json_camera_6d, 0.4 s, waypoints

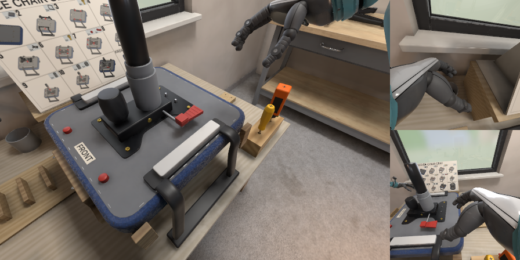R 119 -162 347, -63 71 32, -45 -67 60, 77, tips 16 1 125, 24 92 126, 6 93 125. L -616 -44 511, 51 7 86, 81 28 -51, 86, tips 16 4 124, 24 -97 126, 7 -97 126. Base. Camera 540, 0 -67 -75
{"right": {"position": [0.119, -0.162, 0.347], "rotation": [-0.635, -0.232, -0.737, -0.448, -0.667, 0.596], "gripper": 0.077, "thumb": [0.016, 0.001, 0.125], "index": [0.024, 0.092, 0.126], "middle": [0.006, 0.093, 0.125]}, "left": {"position": [-0.616, -0.044, 0.511], "rotation": [0.279, -0.957, -0.084, 0.814, 0.282, -0.507], "gripper": 0.086, "thumb": [0.016, 0.004, 0.124], "index": [0.024, -0.097, 0.126], "middle": [0.007, -0.097, 0.126]}, "base": [0.000, 0.000, 0.000]}

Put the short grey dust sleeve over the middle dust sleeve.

{"right": {"position": [0.119, -0.162, 0.347], "rotation": [-0.635, -0.232, -0.737, -0.448, -0.667, 0.596], "gripper": 0.077, "thumb": [0.016, 0.001, 0.125], "index": [0.024, 0.093, 0.126], "middle": [0.006, 0.093, 0.125]}, "left": {"position": [-0.660, -0.013, 0.594], "rotation": [0.158, -0.984, -0.078, 0.975, 0.168, -0.147], "gripper": 0.086, "thumb": [0.015, 0.004, 0.124], "index": [0.024, -0.097, 0.125], "middle": [0.007, -0.097, 0.126]}, "base": [0.000, 0.000, 0.000]}
